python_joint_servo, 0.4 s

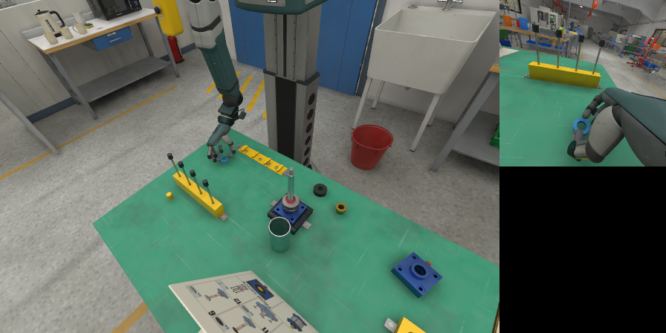R joints -11 93 100 -58 42, 494 122 15, 17 45 -88, 93 -36 0, 15, tips 18 25 107, 17 67 108, 6 45 65. Torso joints 937. Base. Camera 854 680 645, -45 -52 -72, -67 73 -11
arm.servo_j([-0.199, 1.624, 1.745, -1.020, 0.738])
arm.gripper.move(0.015)
arm.move_thumb(0.018, 0.025, 0.107)
arm.move_index(0.017, 0.067, 0.108)
arm.move_middle(0.006, 0.045, 0.065)
torso.move(0.937)
base.move(0.000, 0.000, 0.000)

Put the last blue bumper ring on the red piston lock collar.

arm.servo_j([-0.306, 1.436, 1.885, -0.973, 0.736])
arm.gripper.move(0.000)
arm.move_thumb(0.017, 0.028, 0.106)
arm.move_index(0.018, 0.062, 0.106)
